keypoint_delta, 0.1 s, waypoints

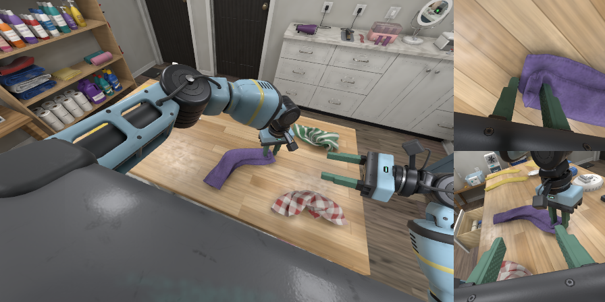R 280 368 237, -80 34 50, 54 2 84, 68. L 175 515 395, 0 100 0, -99 0 -12, 30. Base. Head 22 52. Camera 1384, 0 79 62, 100 0 0

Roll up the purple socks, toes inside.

R499501500500499501501500500 L500506501496499499505499501 B500500500 E497500
